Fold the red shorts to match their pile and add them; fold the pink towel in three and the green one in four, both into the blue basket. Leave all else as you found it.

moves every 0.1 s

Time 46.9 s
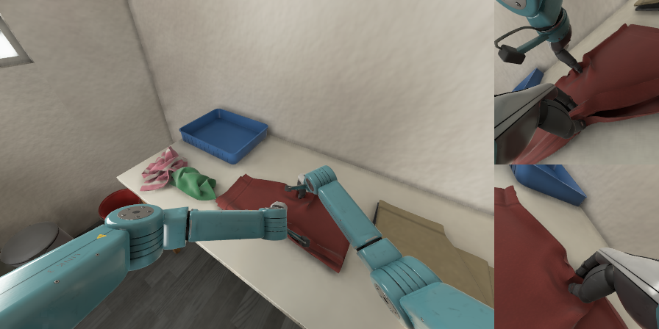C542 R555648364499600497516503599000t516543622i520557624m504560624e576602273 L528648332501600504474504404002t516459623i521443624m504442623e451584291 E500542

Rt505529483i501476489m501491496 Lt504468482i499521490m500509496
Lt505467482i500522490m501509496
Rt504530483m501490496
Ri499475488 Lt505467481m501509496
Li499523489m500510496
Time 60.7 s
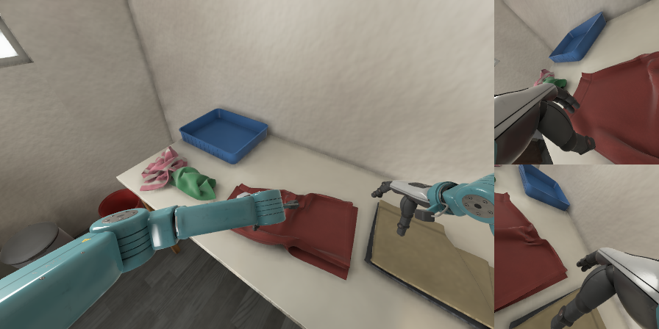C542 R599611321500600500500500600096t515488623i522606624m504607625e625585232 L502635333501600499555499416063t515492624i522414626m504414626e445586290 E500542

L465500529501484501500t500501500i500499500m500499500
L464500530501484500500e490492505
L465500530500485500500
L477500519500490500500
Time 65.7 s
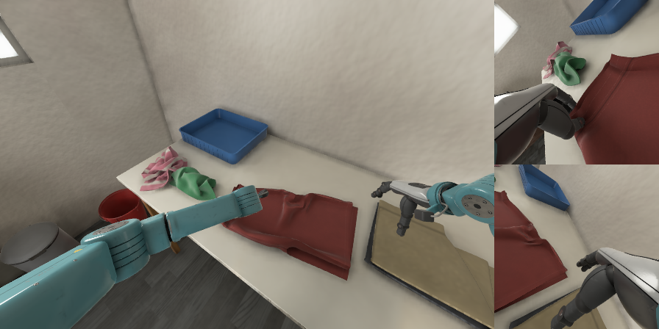C542 R599611321500600500500500600096t515488623i522606624m504607625e625585232 L484648339501600499580498439000t517455621i524441624m505442623e441590287 E500542

hold
Lt502473485m500509496
Lt503472485i490517492m500510496
hold
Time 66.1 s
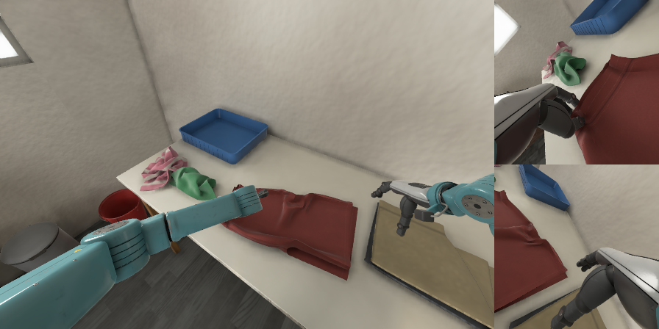C542 R599611321500600500500500600096t515488623i522606624m504607625e625585232 L484648339502600499580498439000t517454621i528443624m504442624e441590287 E500542

Li491518492
Li492520490m500511495
Lt503472483
Li491520490
Lt505473484i495523489
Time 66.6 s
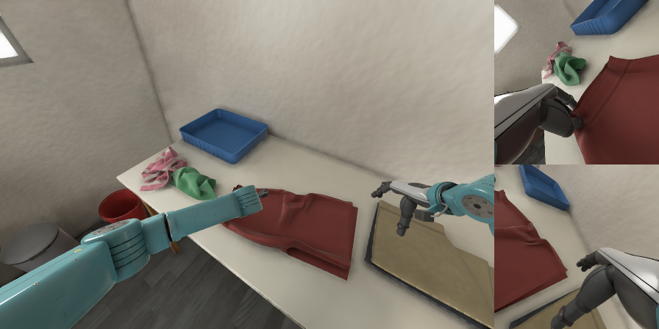C542 R599611321500600500500500600096t515488623i522606624m504607625e625585232 L484648339502600499580498439000t515453621i525442625m503442624e441590287 E500542

hold
hold
hold
L500495499e499496503
L501489499500500501500e498494505
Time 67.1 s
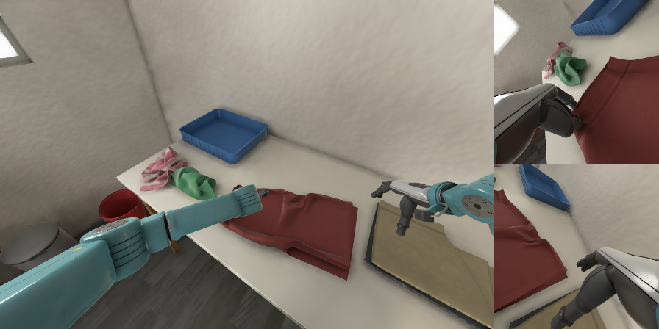C542 R599611321500600500500500600096t515488623i522606624m504607625e625585232 L484646339501600499580498439000t514453621i524442625m503442624e441590287 E500542

L501483499501500501500
L502480499501501501500
L504475499502503503500
L506471500503506504500
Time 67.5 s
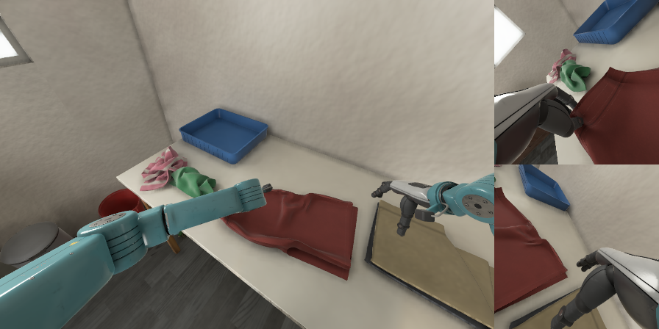C542 R599611321500600500500500600096t515488623i522606624m504607625e625585232 L486637338498600502578502437000t514453621i523442625m503442624e440587289 E500542

L509466501504507504500
L510462501504507504500e503483511
L513459502504508504500e504470517
L514458503504508505500e505457522
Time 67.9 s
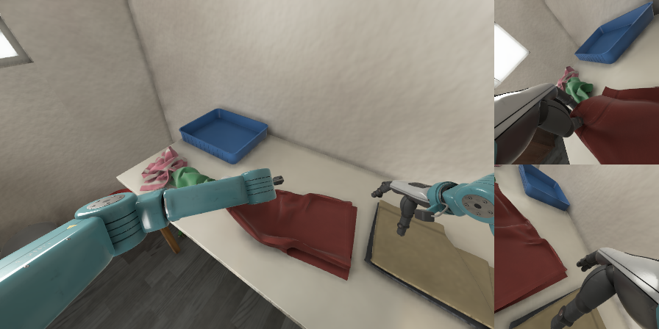C542 R599611321500600500500500600096t515488623i522606624m504607625e625585232 L490621339493599509569511429000t514453621i523442625m503442624e441579294 E500542

L513459504504508505500e506453520
L512461503504508504500e506457516
L511463502504508503500e505465511
L510465502504509503500e503471507
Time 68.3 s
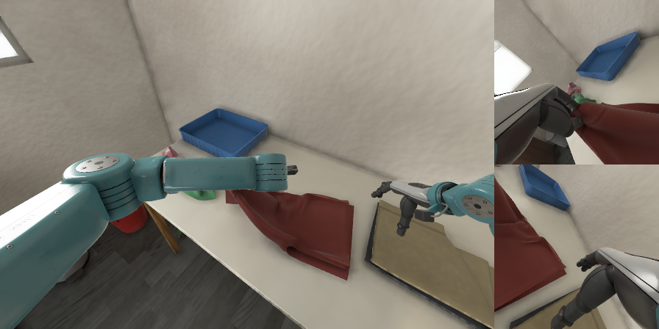C542 R599611321500600500500500600096t515488623i522606624m504607625e625585232 L495605341489598516560520422000t514453621i523442625m503442624e444561301 E500542

L510466502505510503500e502468506
L510467502505510503500e502461506
L510467502505509503500e502459504
L510467502505510503500e502458501
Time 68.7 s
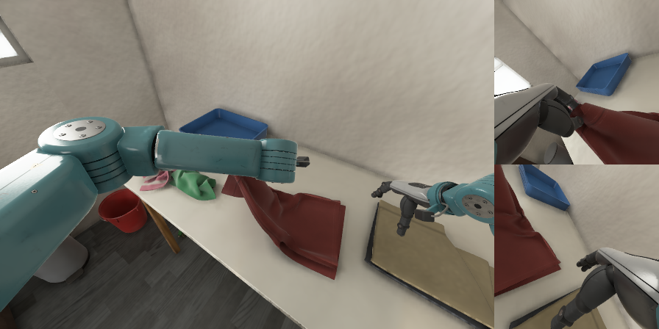C542 R599611321500600500500500600096t515488623i522606624m504607625e625585232 L499591342487596525547528416000t515453621i523442625m503442624e445546303 E500542

L509468502505510502500e502459499
L509468502505510502500m502511495e501463497
L509469502505510503500e500473497
L509470502505510503500t505473484e499479497
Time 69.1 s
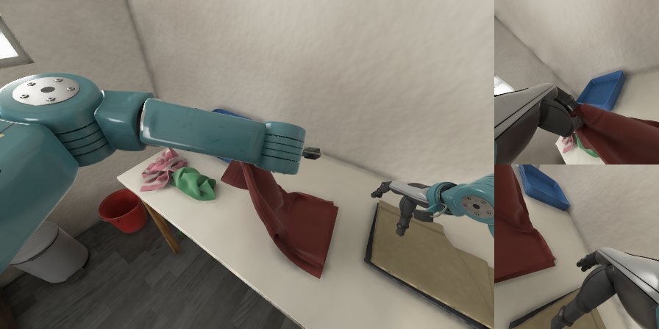C542 R599612321500600500500500600096t515488623i522606624m504607625e625585232 L503578343488593534533536413000t515453621i523441625m503442624e445531302 E500542

L508472502505510502500e496482497
L507472503506509502500
L505482501i496524488
hold
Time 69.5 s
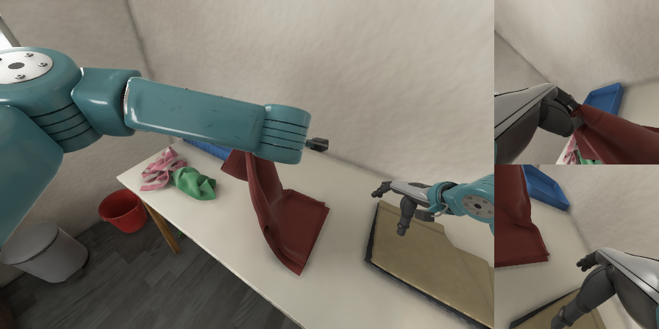C542 R599611321500600500500500600096t515488623i522606624m504607625e625585232 L506569344489591541523542412000t515452621i523441625m503442624e444525301 E500542

hold
hold
L500500500500501500500
hold
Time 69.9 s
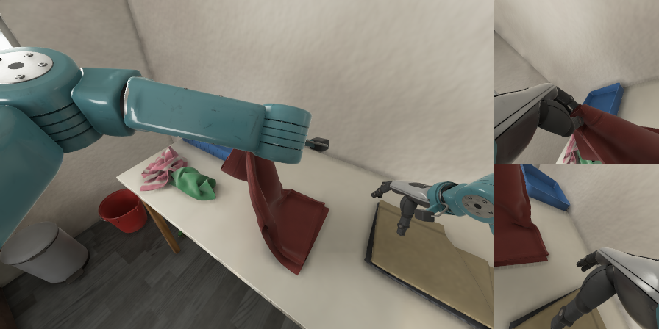C542 R599611321500600500500500600096t515488623i522606624m504607625e625585232 L506569344489591541523542412000t515452621i523441625m503442624e444525301 E500542

hold
hold
hold
hold
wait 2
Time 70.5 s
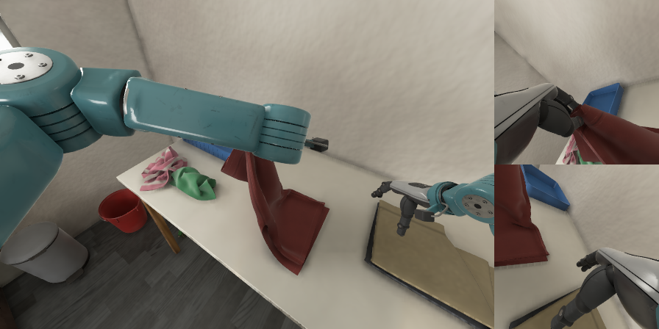C542 R599611321500600500500500600096t515488623i522606624m504607625e625585232 L506569344489591541523542412000t515452621i523441625m503442624e444525301 E500542

hold
hold
hold
hold
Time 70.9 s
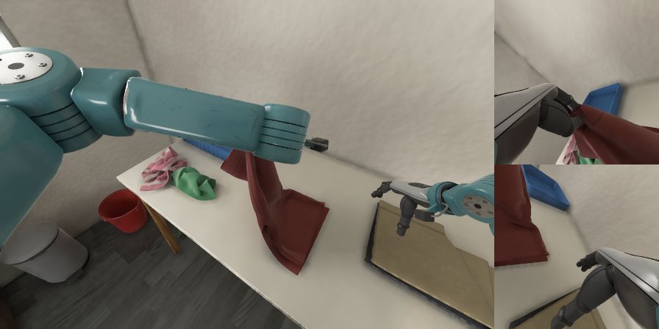C542 R599611321500600500500500600096t515488623i522606624m504607625e625585232 L506569344489591541523542412000t515452621i523441625m503442624e444525301 E500542

hold
hold
hold
hold
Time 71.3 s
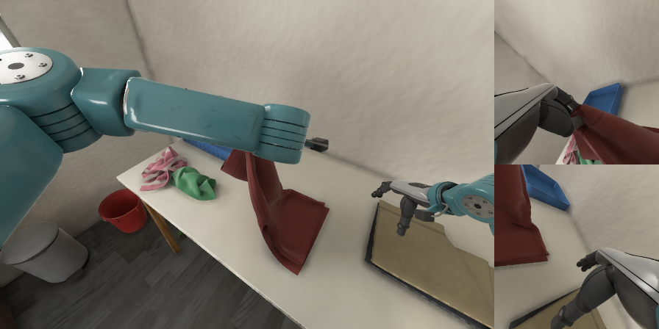C542 R599611321500600500500500600096t515488623i522606624m504607625e625585232 L506569344489591541523542412000t515452621i523441625m503442624e444525301 E500542

hold
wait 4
L500499499
R500498500 L500497499
R500494500e500493500 L500493499e499505501
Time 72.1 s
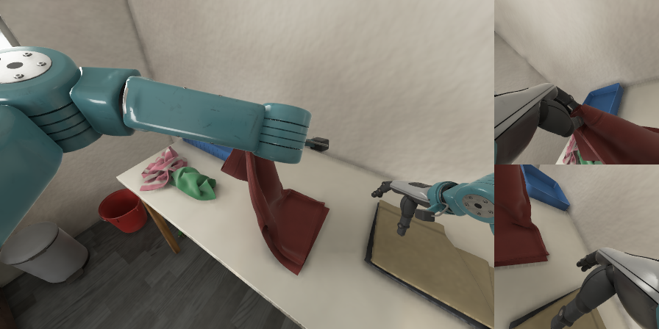C542 R599611321500600500500500600096t515488623i522606624m504607625e625585232 L506568344489591541523542412000t515452621i523441625m503442624e444525301 E500542

R500488500e500487499 L500488500e498507501
R500484500e500482499 L499483500e498503500
R500480499e501479499 L499479499e499497498
R500476500e501476500 L500476499501500500500e500493497
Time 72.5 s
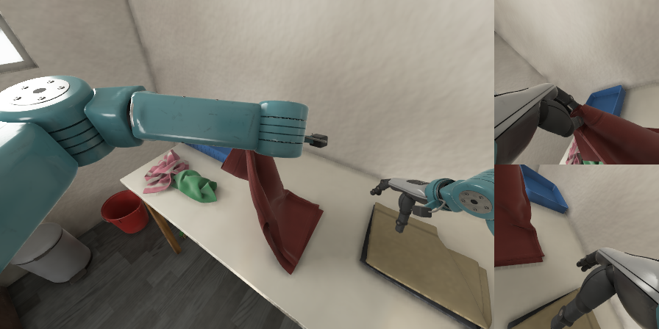C542 R599611323500600500500500600096t515488623i522606624m504607625e625585234 L506568346489591541523542412000t515452621i523441625m503442624e443534303 E500542

R500472500e501474501 L500472500e500491497
R500472500e501474500 L500471500e501489496
R500476500e501476499 L500475500e501487496
R500479500e500478499 L500478500e501487497
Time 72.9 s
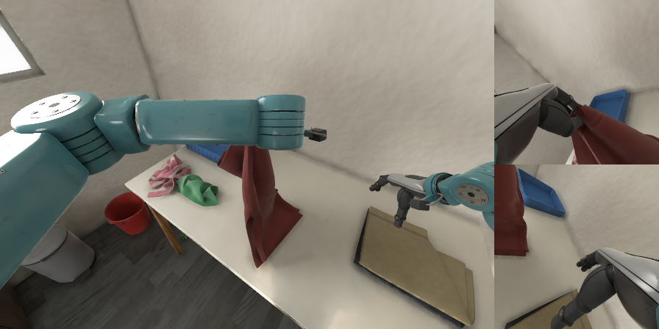C542 R599609326500600500500500600096t515488623i522606624m504607625e625584237 L506567349489590541523543412000t515452621i523441625m503442624e443539304 E500542

R500479500e500478499 L500479500e501488497
R500478500e500478499 L500478500e501487497
R500479500e500478499 L500479499e501486497
R500479500e500478499 L500478500e501486497
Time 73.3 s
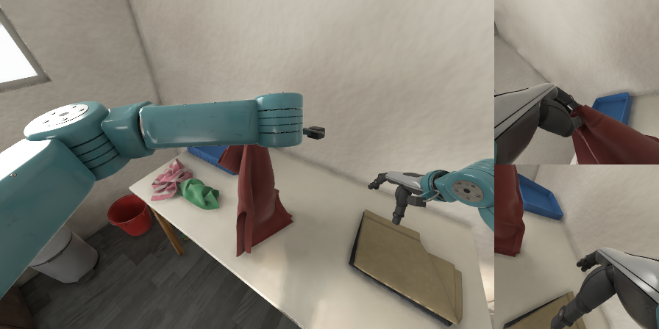C542 R599609328500600500500500600096t515488623i522606624m504607625e625584239 L506567351489590541523543412000t515452621i523441625m503442624e444542305 E500542

R500479500e500478499 L500479500e501486497
R500478500e500478499 L500478500e502486497
R500478500e500478499 L500477500e502486497
R500479500e499479499 L500478500e502486497
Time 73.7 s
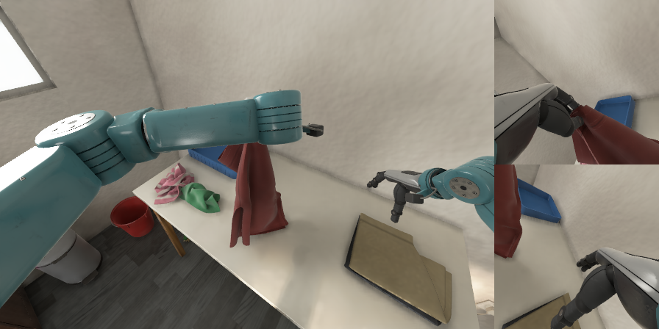C542 R599609330500600500500500600096t515488623i522606624m504607625e625584241 L506567353489590541523543412000t515452621i523441625m503442624e444546305 E500542

R500479500e499478499 L500479499e502486497
R500478500e500477499 L500477500e502485497
R500478499e501477499 L500477500e502485497
R500479499e500478499 L500479500e503487498
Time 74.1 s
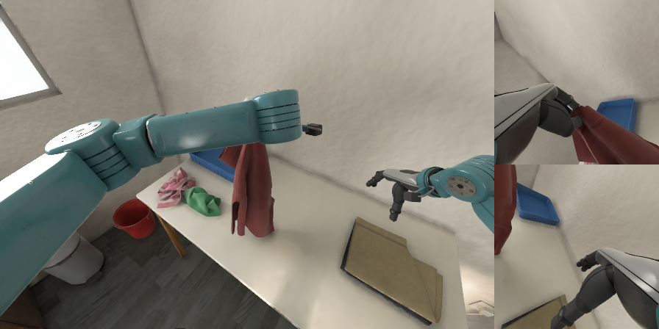C542 R599610331500600500500500600096t515488623i522606624m504607625e625584242 L506567354489591541523543412000t515452621i523441625m503442624e445549305 E500542

R500479500e500478500 L501479500e503487497
R500478500e500477500 L500477500e503487497
R500478500e500477500 L500477500500500500500e503488497
R500478500e500477500 L500478500e504489497
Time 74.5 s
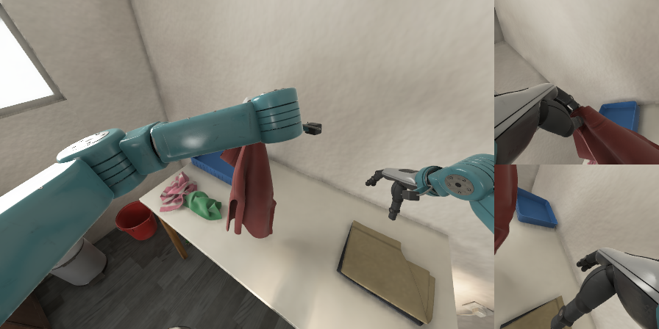C542 R599610332500600500500500600096t515488623i522606624m504607625e625584242 L506567355489591541523542412000t515452621i523441625m503442624e446553305 E500542

R500480500e500478499 L500479500e504491497
R500484500e500479498 L500483499e503493496
R500488500e500483498 L500488499e504497496
R500493500e500490499 L500493500e504504496
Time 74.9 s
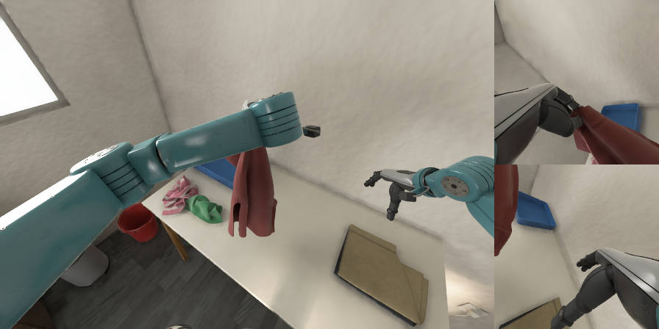C542 R599612332500600500500500600096t515488623i522606624m504607625e625583243 L506569355489591541523542412000t515452621i523441625m503442624e447559304 E500542

Re501496500 Le504507497
hold
hold
hold
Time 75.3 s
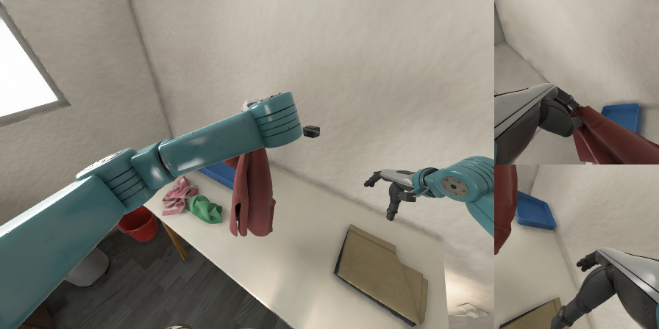C542 R599612332500600500500500600096t515488623i522606624m504607625e625582242 L506569355489591541523542412000t515452621i523441625m503442624e448561303 E500542

hold
hold
hold
hold
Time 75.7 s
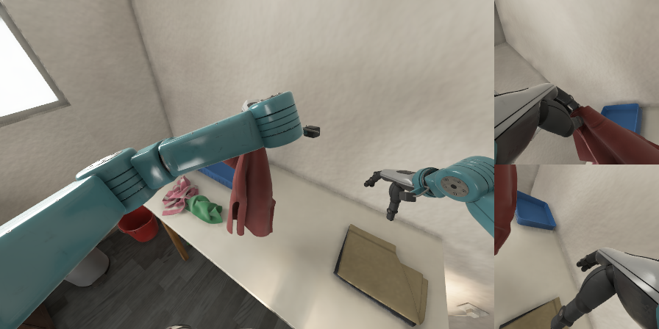C542 R599612332500600500500500600096t515488623i522606624m504607625e625582242 L506569355489591541523543412000t515452621i523441625m503442624e448561303 E500542

hold
hold
hold
hold
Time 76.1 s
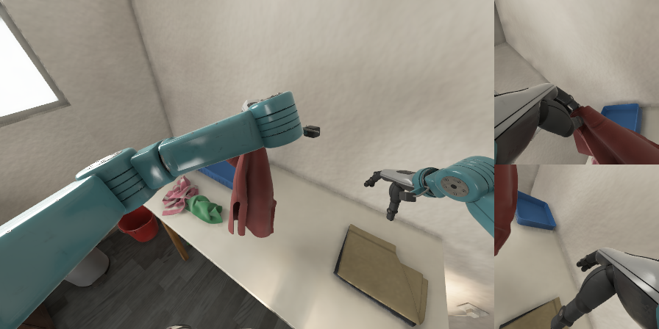C542 R599612332500600500500500600096t515488623i522606624m504607625e625582242 L506569355489591541523543412000t515452621i523441625m503442624e448561303 E500542

hold
hold
hold
hold
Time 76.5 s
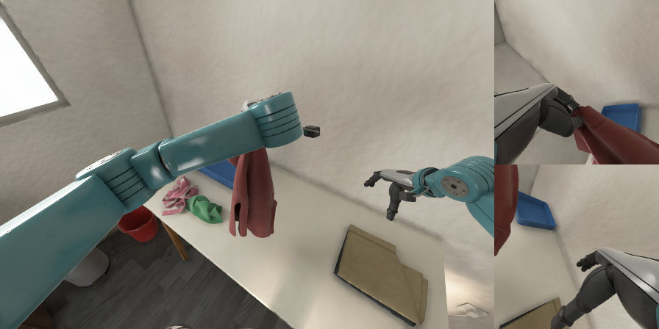C542 R599612332500600500500500600096t515488623i522606624m504607625e625582243 L506569355489591541523543412000t515452621i523441625m503442624e448561303 E500542

hold
hold
hold
hold
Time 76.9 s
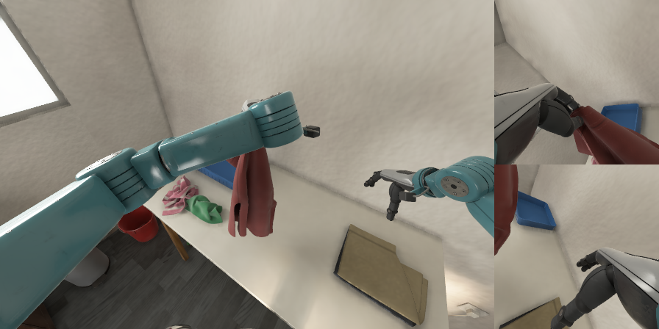C542 R599612332500600500500500600096t515488623i522606624m504607625e625582243 L506569355489591541523543412000t515452621i523441625m503442624e448561303 E500542

hold
hold
hold
hold
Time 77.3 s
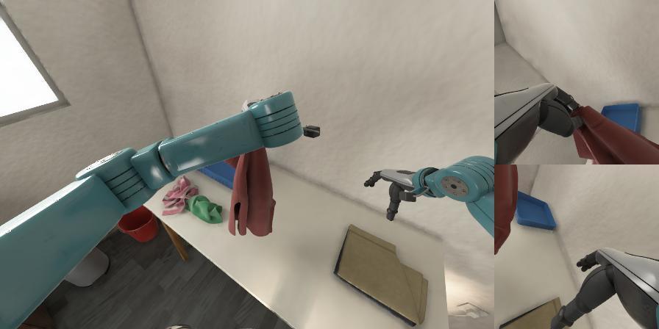C542 R599612332500600500500500600096t515488623i522606624m504607625e625582243 L506569355489591541523543412000t515452621i523441625m503442624e448561303 E500542

hold
hold
hold
hold
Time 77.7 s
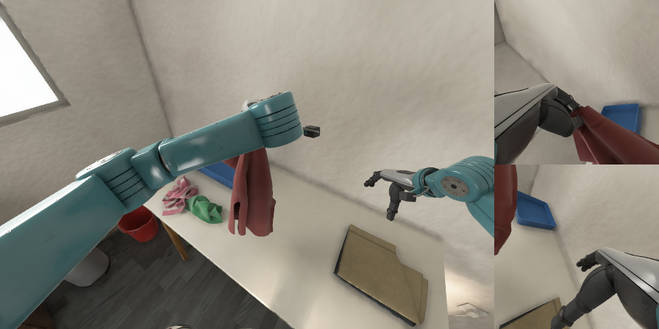C542 R599612332500600500500500600096t515488623i522606624m504607625e625582243 L506569355489591541523543412000t515452621i523441625m503442624e448561303 E500542

hold
hold
hold
hold
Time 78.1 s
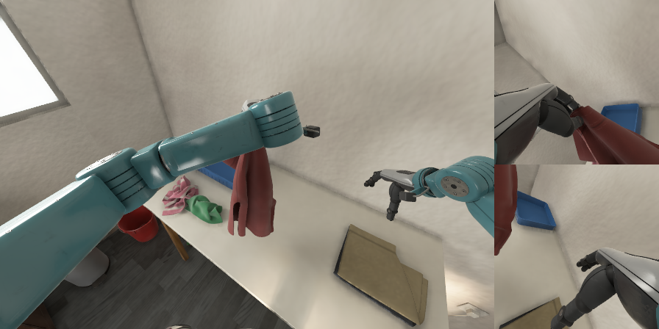C542 R599612332500600500500500600096t515488623i522606624m504607625e625582243 L506569355489591541523543412000t515452621i523441625m503442624e448561303 E500542

hold
hold
hold
hold
